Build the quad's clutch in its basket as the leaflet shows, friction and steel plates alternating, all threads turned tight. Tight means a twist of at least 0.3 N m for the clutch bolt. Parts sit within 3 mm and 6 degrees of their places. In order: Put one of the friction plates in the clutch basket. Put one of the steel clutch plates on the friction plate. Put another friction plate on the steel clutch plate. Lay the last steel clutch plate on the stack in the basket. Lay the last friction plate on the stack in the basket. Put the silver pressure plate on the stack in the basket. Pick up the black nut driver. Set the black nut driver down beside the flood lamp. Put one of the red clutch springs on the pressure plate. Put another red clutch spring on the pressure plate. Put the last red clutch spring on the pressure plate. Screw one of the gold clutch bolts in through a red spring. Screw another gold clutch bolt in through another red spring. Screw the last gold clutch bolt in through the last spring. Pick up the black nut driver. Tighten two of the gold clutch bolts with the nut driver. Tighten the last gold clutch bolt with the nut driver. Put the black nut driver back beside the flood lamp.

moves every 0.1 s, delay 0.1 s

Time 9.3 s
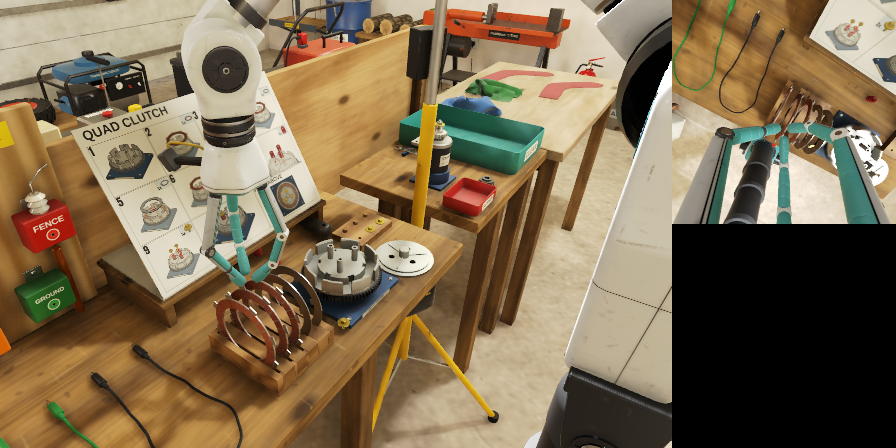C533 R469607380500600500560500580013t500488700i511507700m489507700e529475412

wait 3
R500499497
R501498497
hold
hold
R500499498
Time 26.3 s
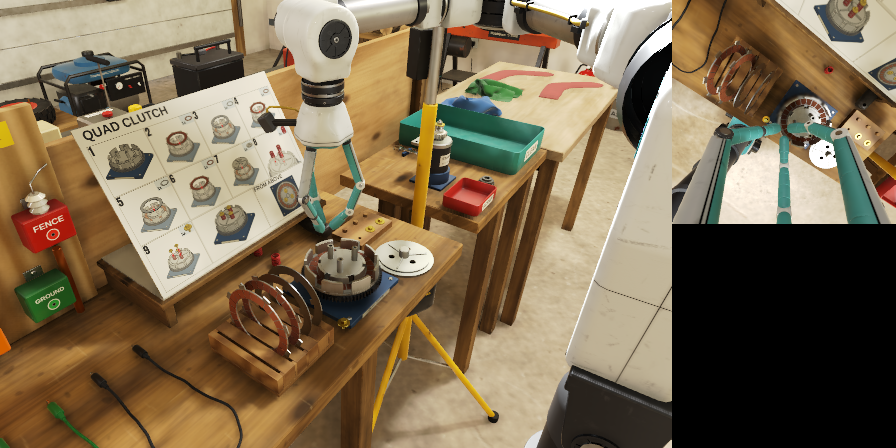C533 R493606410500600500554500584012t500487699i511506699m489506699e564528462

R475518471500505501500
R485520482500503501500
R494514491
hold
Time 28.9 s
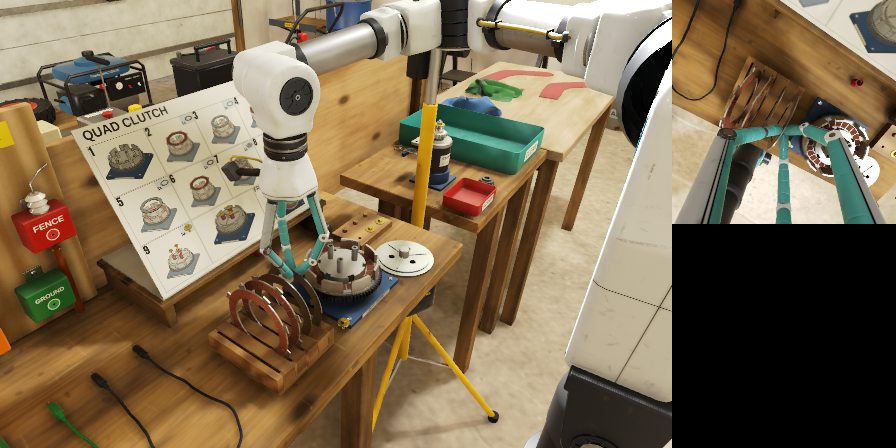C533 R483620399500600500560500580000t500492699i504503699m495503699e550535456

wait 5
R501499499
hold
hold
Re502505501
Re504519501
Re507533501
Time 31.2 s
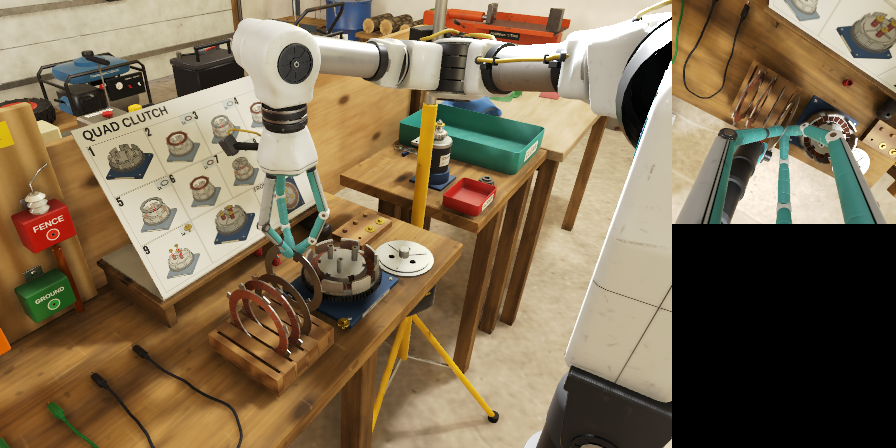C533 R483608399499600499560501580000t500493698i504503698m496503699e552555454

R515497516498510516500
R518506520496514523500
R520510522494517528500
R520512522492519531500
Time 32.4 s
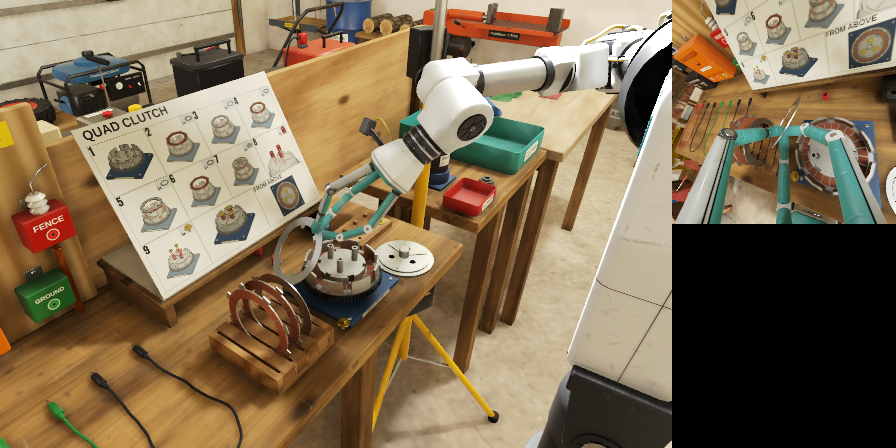C533 R494613418422562494557575534000t500493698i504503698m496503699e632550458

R513506504490505517500
R509504500494502511500
R505502500496501506500
R503501500497500504500
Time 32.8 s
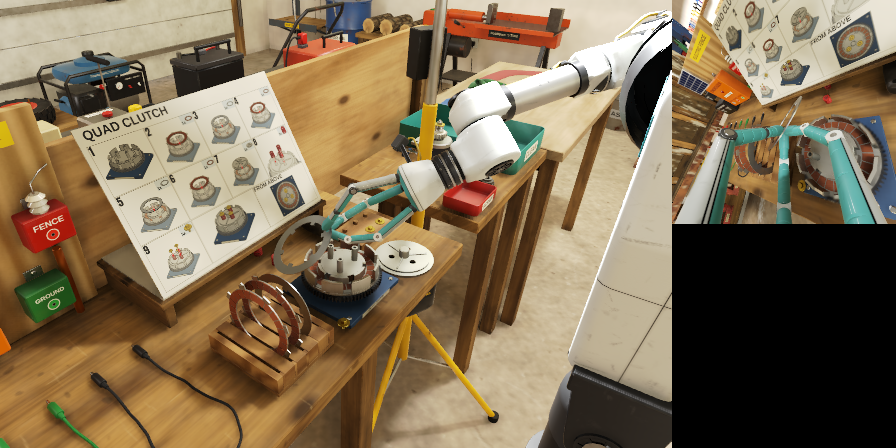C533 R497614420412547493544587522000t500493699i504503698m496503699e638547456

R501500498497500504500e507500496
R501500497497500504500e510507493
R502501498498501504500e513511491
R504501502498502504500e516512488
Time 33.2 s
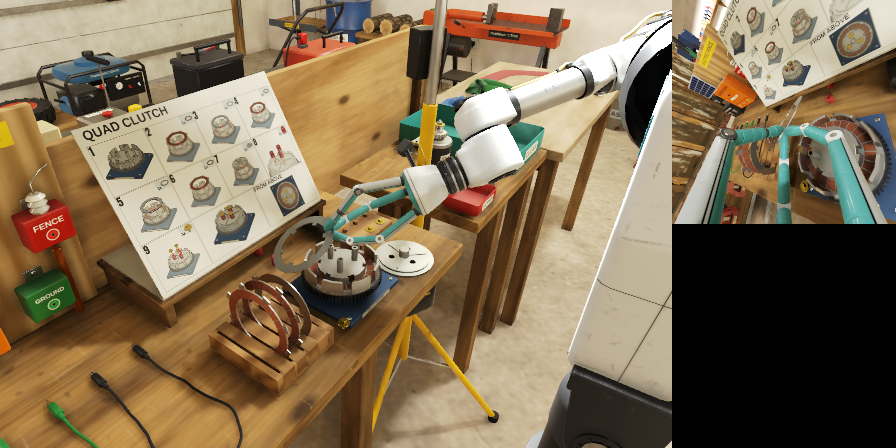C533 R498615419410542491540590519000t500493698i504503698m496503699e641548454

R504501503498502504500e516511488
R503500503498502504500e515510489
R503500502498501504500
R502501501498501504500
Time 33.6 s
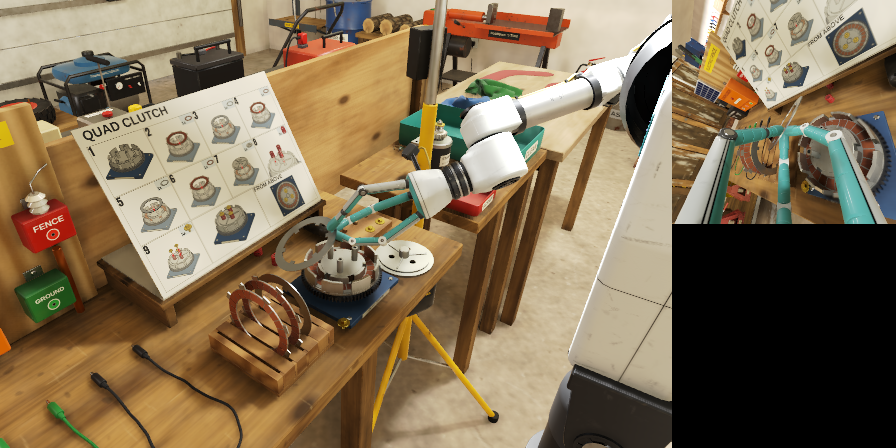C533 R499615421408538492537592516000t500493699i504503698m496503699e645552450

R502501501498501504500
R502501500498501504500
R502501500498501504500
R503501501498501504500
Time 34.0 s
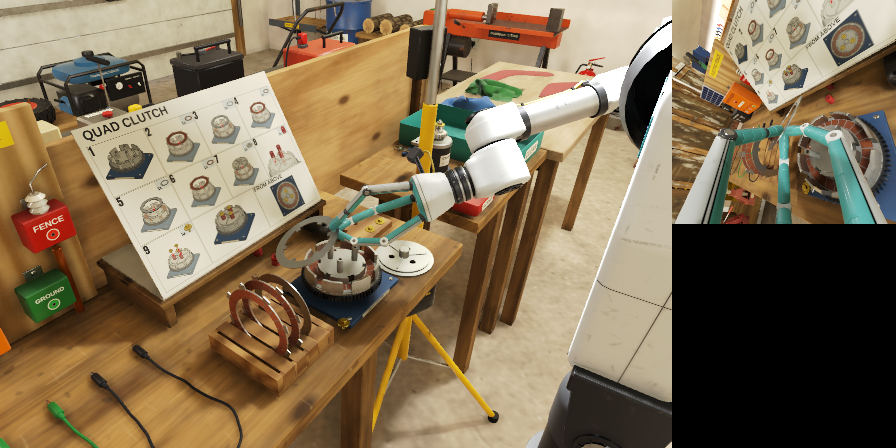C533 R500615421406534492533594513000t500493699i504503698m496503699e648555448

R506503502496502506500
R514506504493502510500
R524510506491503513500e532523464
R535512507492502512500e533509467
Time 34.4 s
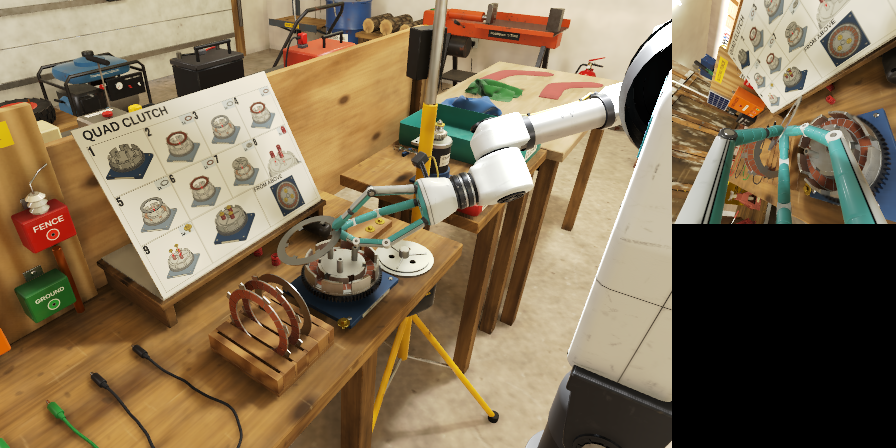C533 R502616422405529492528596509000t500493699i504503698m496503699e652559444

R539512508495502509500e527494477
R536512507e518485488
R527512506e510485496
R516509504e504490500
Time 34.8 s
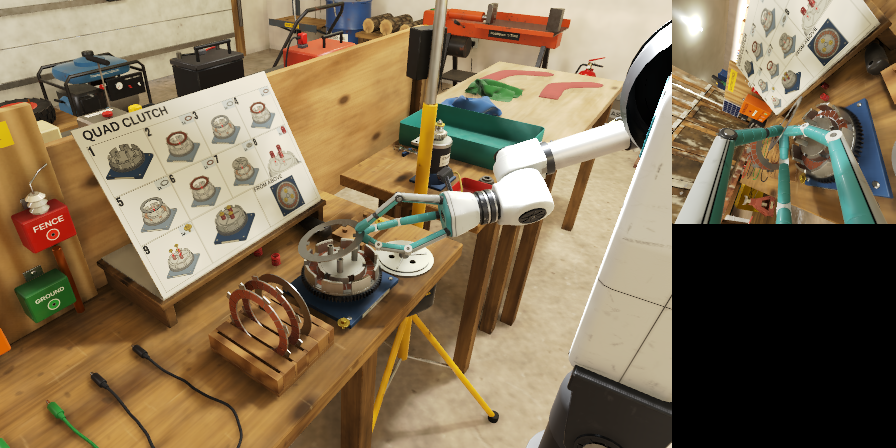C533 R513619425402518492518598502000t500493699i504503698m496503699e661560435

hold
hold
hold
hold
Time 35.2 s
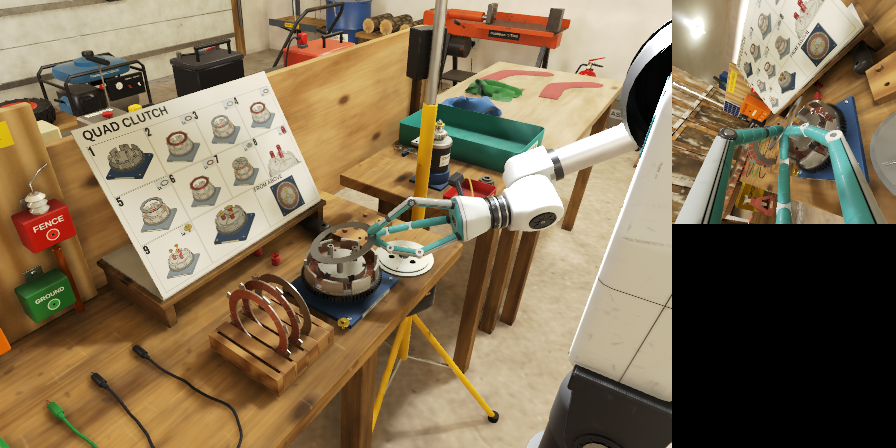C533 R517622426402517493517599502000t500493699i504503698m496503699e662558435

hold
hold
R499499498
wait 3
R498507500501500500500
R497515501502501500500e494509503
R497520501503501500500e493511503
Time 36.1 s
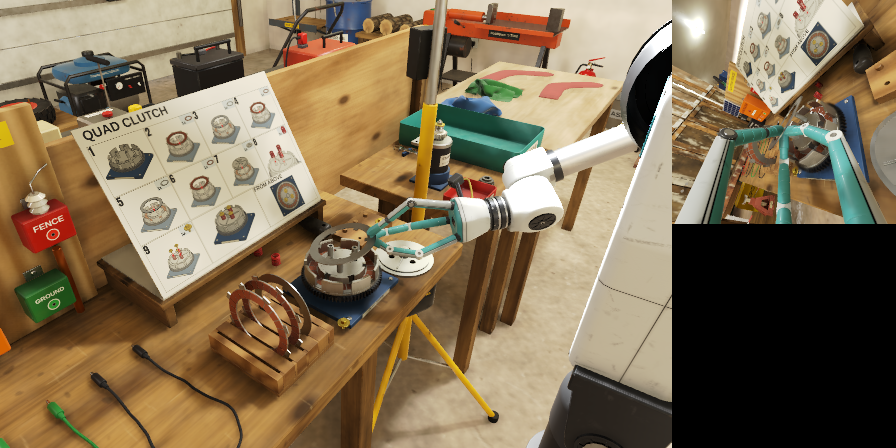C533 R517623426402517493517598502000t500493699i504503698m496503699e662559435

R498519501
R499516499
R500514498
R500510498500500499500e495501505
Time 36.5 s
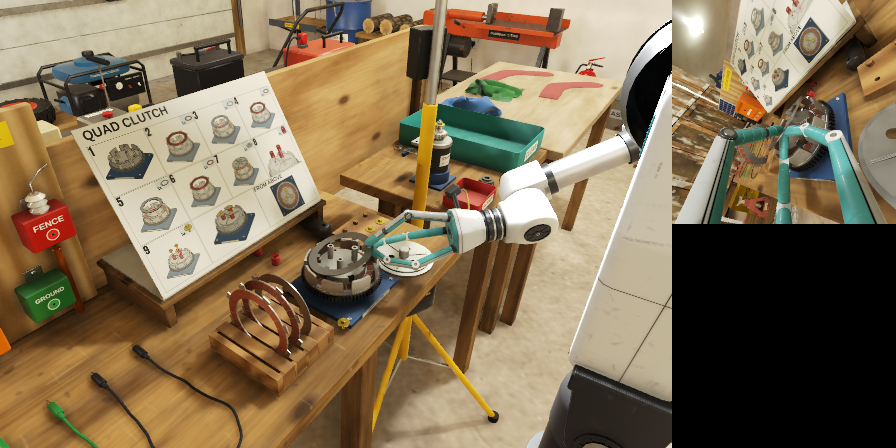C533 R516629427402517494517598504000t500493699i504503698m496503699e660563435

R501505499e495496507
Re496494507
hold
hold
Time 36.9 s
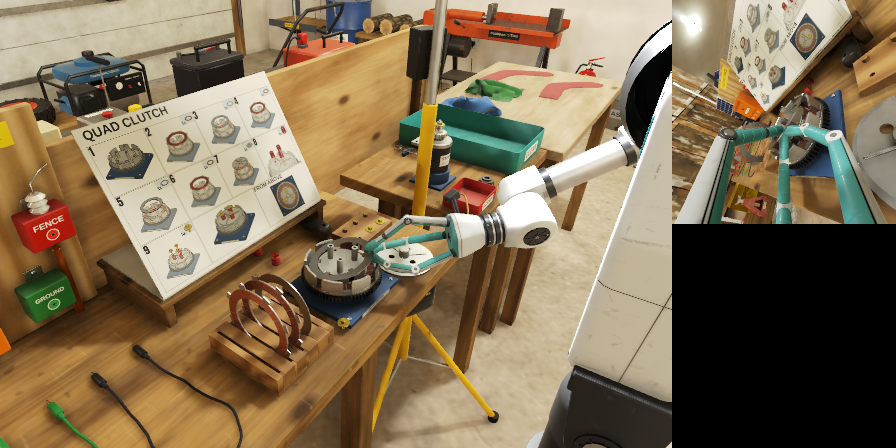C533 R516631427402518494518598504000t500493699i504503698m496503699e658563436

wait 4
R501499499
hold
hold
R501498499t500512495i486491493m515491493
Rt500504499i495497498m505497498e499494504
R502497498t500499500i501500500m499500500
R503497499t500499500i501501500m499500500e496491507
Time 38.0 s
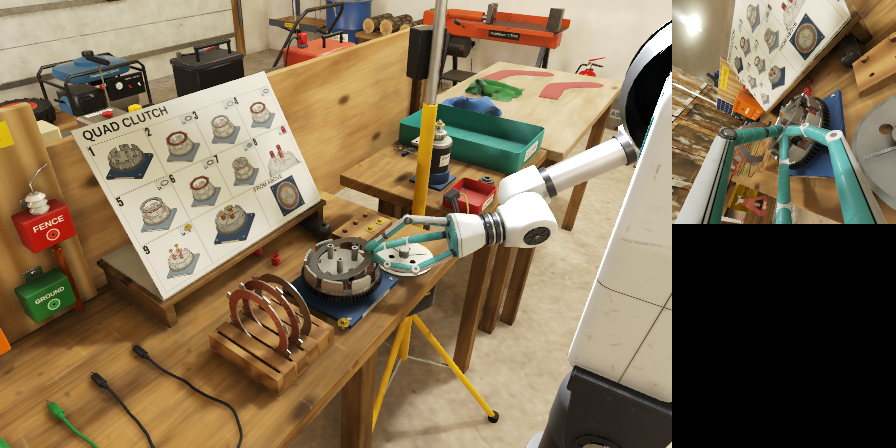C533 R516631427402518494518598504000t500493699i504503699m495503699e658563437

R505497499t500499500i501501500m499501500
R508497499t500498500i502501500m498501500
R511496500
R512493499e501480507
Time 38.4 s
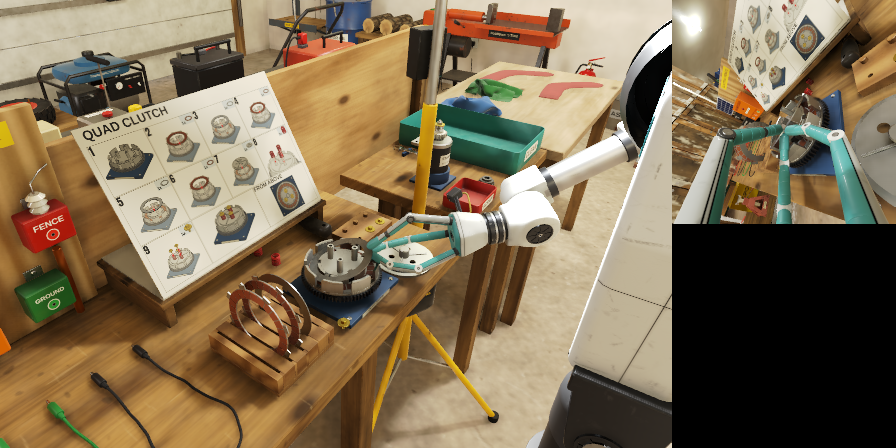C533 R518630427402518494518598504005t500490699i506505699m493505699e658559438

R502488499t500501500e495482511
R487482498t500500499i502501500m498501500
R469474494501500500500t500499500i503501500
R457468488502500498500m498501500
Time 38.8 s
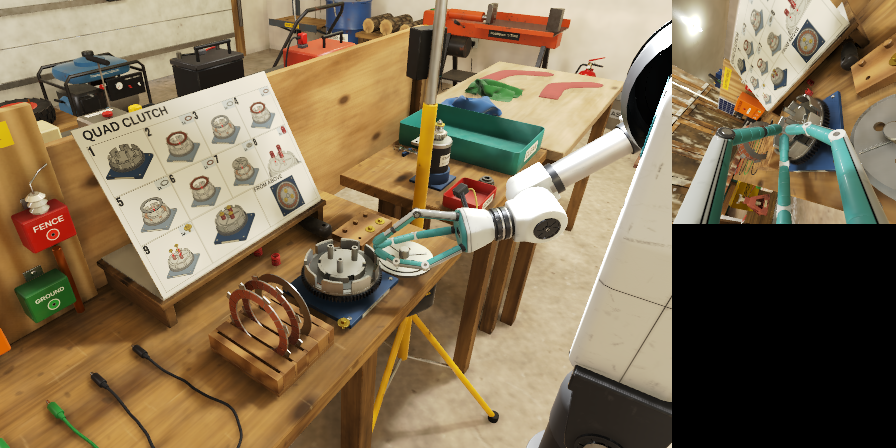C533 R519628427402518494518598504007t500490699i508505699m492505699e657556440

R450465482506499492500t500498501
R449465479509497486500m499500500
R455469479512496481500i501500500
R463474480514495479500
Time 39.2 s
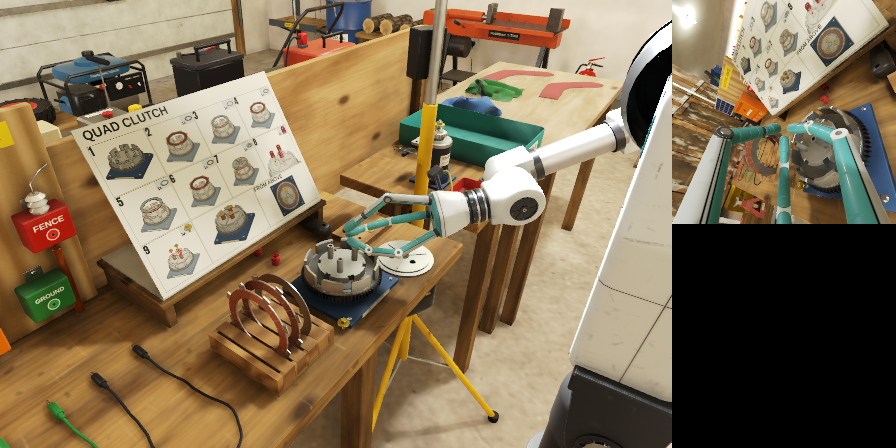C533 R505618423403524494524597509011t500488699i510506699m490506699e654563440

R469478481514494477500
R473481481514493476500
R474482482514492476500
R475484481514491476500
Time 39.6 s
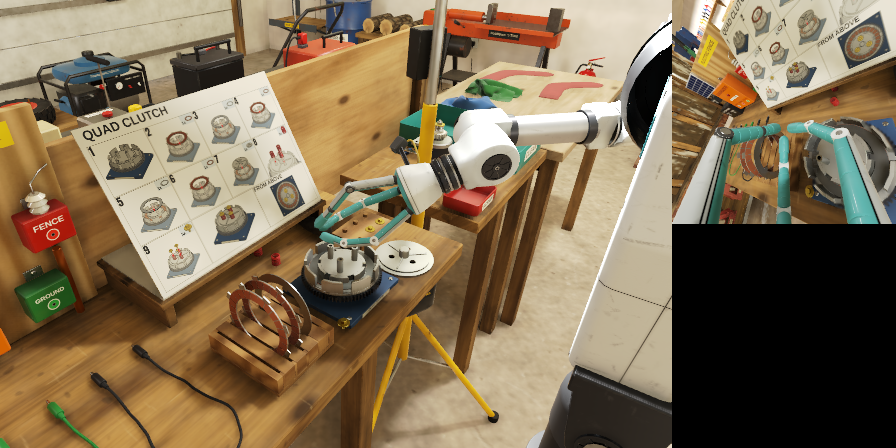C533 R493612417414550494547584526012t500488699i511506699m489506699e639576444

R475484480514490475500
R474485479513489474500
R472485477513488472500
R470485474514486470500
